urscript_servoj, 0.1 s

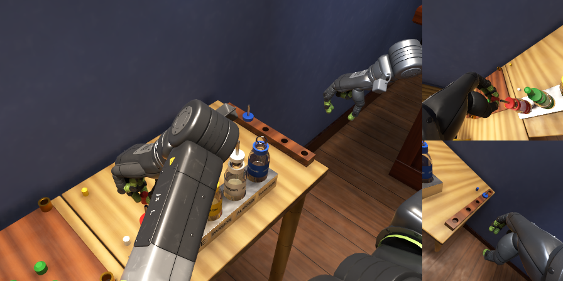R joints 111 66 -102 127 -109 62 -132, 438 -218 123, 0 0 -100, 95 31 0, 45, tips 15 17 124, 23 76 125, 6 77 126, -10 40 66, -21 39 59. L joints 147 79 -113 127 75 -100 60, 377 390 254, -1 16 -99, -92 -38 -5, 5, tips 15 -36 124, 23 -56 125, 5 -55 125, -10 -42 56, -22 -42 51. Torso joints 265. Base. Camera -27 530 775, 60 -41 -69, -56 -83 0
servoj([1.9318, 1.1578, -1.7874, 2.2092, -1.9083, 1.0786, -2.2982]) # right
rq_move(136) # right
set_thumb([0.015, 0.017, 0.124]) # right
set_index([0.023, 0.076, 0.125]) # right
set_middle([0.006, 0.077, 0.126]) # right
set_ring([-0.010, 0.040, 0.066]) # right
set_little([-0.021, 0.039, 0.059]) # right
servoj([2.5712, 1.3778, -1.9690, 2.2226, 1.3149, -1.7369, 1.0479]) # left
rq_move(243) # left
set_thumb([0.015, -0.036, 0.124]) # left
set_index([0.023, -0.056, 0.125]) # left
set_middle([0.005, -0.055, 0.125]) # left
set_ring([-0.010, -0.042, 0.056]) # left
set_little([-0.022, -0.042, 0.051]) # left
set_torso([0.265])
set_base([0.000, 0.000, 0.0000])

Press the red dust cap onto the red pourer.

set_thumb([0.015, 0.016, 0.124]) # right
set_middle([0.006, 0.077, 0.125]) # right
set_little([-0.022, 0.039, 0.059]) # right
servoj([2.5692, 1.3786, -1.9695, 2.2227, 1.3132, -1.7351, 1.0482]) # left
rq_move(255) # left
set_thumb([0.016, -0.051, 0.119]) # left
set_index([0.022, -0.047, 0.122]) # left
set_middle([0.005, -0.048, 0.122]) # left
set_little([-0.021, -0.041, 0.051]) # left
set_base([0.000, 0.000, -0.0002])
